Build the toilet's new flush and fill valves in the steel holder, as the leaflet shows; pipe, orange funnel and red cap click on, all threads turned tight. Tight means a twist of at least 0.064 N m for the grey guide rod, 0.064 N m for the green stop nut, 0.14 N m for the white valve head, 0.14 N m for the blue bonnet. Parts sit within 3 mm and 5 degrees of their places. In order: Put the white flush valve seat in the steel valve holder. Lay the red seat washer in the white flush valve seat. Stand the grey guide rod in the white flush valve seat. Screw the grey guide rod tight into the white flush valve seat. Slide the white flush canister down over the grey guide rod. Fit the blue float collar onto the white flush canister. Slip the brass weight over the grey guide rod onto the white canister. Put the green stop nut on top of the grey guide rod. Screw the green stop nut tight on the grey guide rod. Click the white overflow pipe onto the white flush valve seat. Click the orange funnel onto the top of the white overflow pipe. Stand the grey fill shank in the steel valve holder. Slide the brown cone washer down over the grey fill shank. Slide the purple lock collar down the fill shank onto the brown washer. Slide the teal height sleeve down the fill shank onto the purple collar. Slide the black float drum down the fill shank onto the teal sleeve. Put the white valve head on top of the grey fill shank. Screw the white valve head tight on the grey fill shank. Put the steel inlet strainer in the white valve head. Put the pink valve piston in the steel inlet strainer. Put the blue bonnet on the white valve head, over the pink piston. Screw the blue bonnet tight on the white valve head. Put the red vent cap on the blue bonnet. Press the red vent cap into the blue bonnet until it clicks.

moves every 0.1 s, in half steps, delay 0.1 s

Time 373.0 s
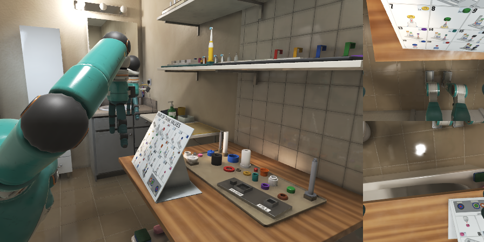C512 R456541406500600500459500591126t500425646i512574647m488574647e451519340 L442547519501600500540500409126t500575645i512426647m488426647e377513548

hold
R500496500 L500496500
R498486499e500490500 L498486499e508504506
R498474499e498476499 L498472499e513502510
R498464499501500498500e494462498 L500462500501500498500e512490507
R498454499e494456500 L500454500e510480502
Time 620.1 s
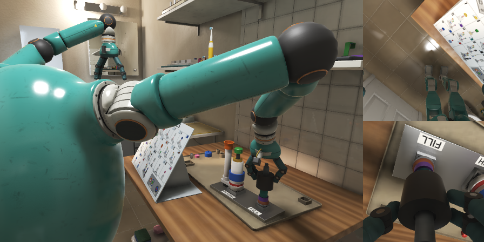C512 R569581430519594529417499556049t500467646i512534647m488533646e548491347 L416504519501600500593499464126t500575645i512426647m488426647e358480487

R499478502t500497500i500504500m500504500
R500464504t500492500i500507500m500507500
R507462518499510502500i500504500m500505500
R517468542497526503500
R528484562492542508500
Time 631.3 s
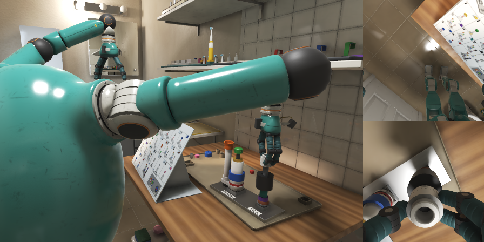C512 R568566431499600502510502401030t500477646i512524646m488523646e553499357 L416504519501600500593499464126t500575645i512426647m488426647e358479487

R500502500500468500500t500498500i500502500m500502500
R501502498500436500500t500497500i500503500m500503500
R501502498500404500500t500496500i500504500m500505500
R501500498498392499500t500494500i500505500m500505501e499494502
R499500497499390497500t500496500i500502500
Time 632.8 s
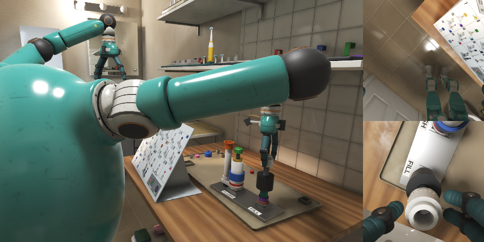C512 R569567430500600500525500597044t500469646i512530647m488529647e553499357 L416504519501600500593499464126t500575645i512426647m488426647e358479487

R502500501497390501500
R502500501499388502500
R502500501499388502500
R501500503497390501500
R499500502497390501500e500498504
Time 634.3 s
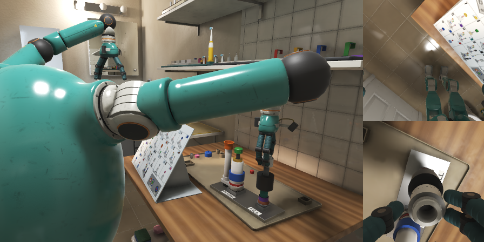C512 R569567431500600500445500416044t500469646i512530647m488529647e554500358 L416504519501600500593499464126t500575645i512426647m488426647e358479487

hold
R500500500500502500500t500505500i500496500m500495500
R500500500500504500500t500506500i500495500
R500500500500508500500t500506500i500495500m500494500
R502500501500520500500t500506500i500495500m500494500
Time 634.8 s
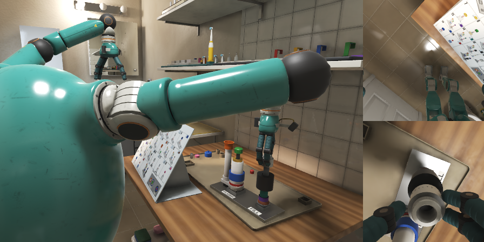C512 R569567431500600500444500417035t500474646i512527647m488526647e554500358 L416504519501600500593499464126t500575645i512426647m488426647e358479487

R502500501500536500500t500506500i500499500m500494500
R500500500501568498500t500502499m500499499
R501502498501596498500t500506497i500495498m500496498
R503502499503606499500t500511496i500491498m500492497
R503500499503610499500t500514495i500489497m500489497
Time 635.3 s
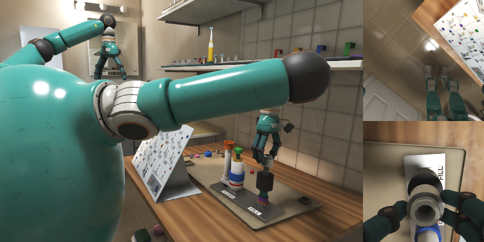C512 R569567431500600500404500473030t500477645i512525646m488523646e554500358 L416504519501600500593499464126t500575645i512426647m488426647e358479487

R501498498500610500500
R501500498500610500500i500489497e498492499
R501500498503610499500
R501498498503610499500
R499500497501610498500
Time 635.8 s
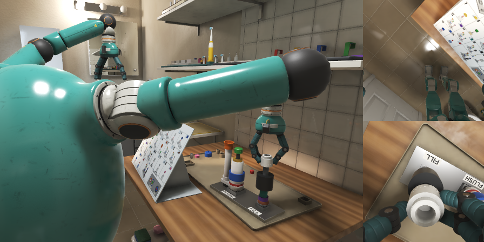C512 R569567431500600500428500570029t500477645i512525646m488522646e553499357 L416504519501600500593499464126t500575645i512426647m488426647e358479487

R499500497501610498500
R499500497501610498500
R498500499500610500500
R498500499502610501500
R498500499503610499500
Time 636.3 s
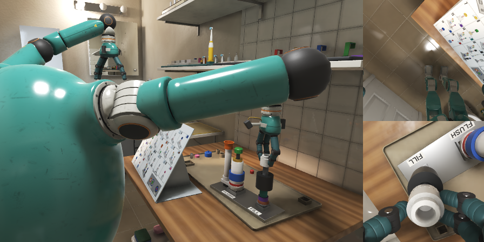C512 R569567430500600500514500599029t500477645i512525646m488522646e553499357 L416504519501600500593499464126t500575645i512426647m488426647e358479487

R498500499501610498500
R497500501501610498500
R497500501501610498500
R497500501503610499500
R499500502503610499500
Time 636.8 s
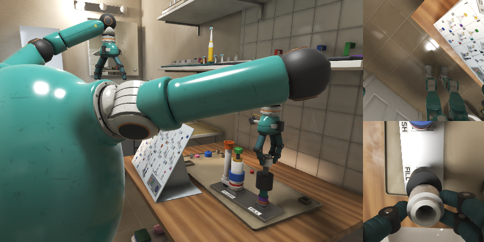C512 R569567430500600500593500538029t500477645i512525646m488522646e553499357 L416504519501600500593499464126t500575645i512426647m488426647e358479487

R499500502501610498500
R499500502501610498500
R499500502501610498500
R499500502503610499500
R502500501503610499500e499494502
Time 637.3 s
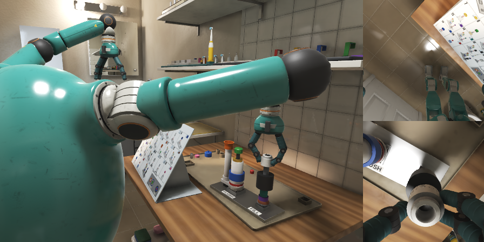C512 R568567431500600500580500440029t500477645i512525646m488522646e553499357 L416504519501600500593499464126t500575645i512426647m488426647e358479487

R502500501501610498500
R501500503501602498500
R499500502500564500500
hold
hold
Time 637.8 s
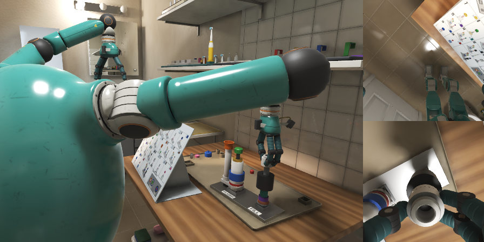C512 R569567431500600500512500401029t500477645i512525646m488522646e554499358 L416504520501600500593499464126t500575645i512426647m488426647e358479487

hold
R500500500500498500500t500506498i500494499m500495499
R500500500500494500500t500501500i500499500m500499500
R500500500500484500500t500499500i500502500m500501500
R501500498500468500500t500498500i500503500m500503500
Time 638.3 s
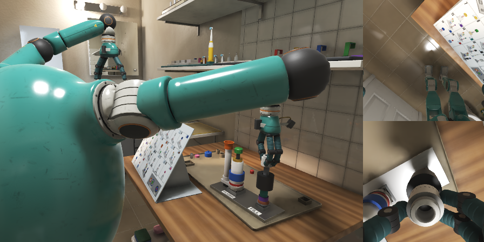C512 R569567431500600500521500402033t500475646i512527647m488523647e554499358 L416504519501600500593499464126t500575645i512426647m488426647e358479487

R499500497500436500500t500497500i500504500m500504500
R499500497499406502500t500494500i500505500m500506500
R499500497499392502500t500495500i500503500
R500500500499390502500i500500499
R501500498497390501500i500499500
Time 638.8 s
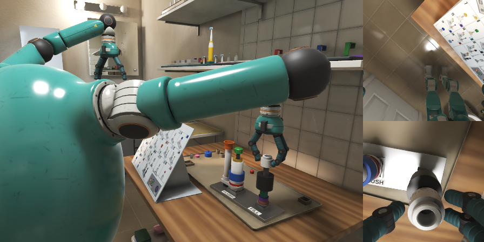C512 R568567431500600500585500448043t500470646i512531647m488529647e553499357 L416504519501600500593499464126t500575645i512426647m488426647e358479487

R501500498497390501500i500499500
R501500498499390502500
R501500498499390502500
R501500498500390500500
R503500499500390500500
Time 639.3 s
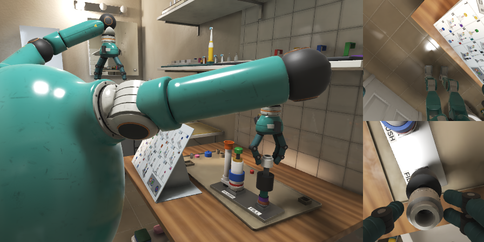C512 R569567430500600500588500547043t500470646i512530646m488530647e553499357 L416504519501600500593499464126t500575645i512426647m488426647e358479487

R502498501497390501500
R502500501497390501500e500496504
R502502501499390502500
R502498501499390502500
R502502501497390501500
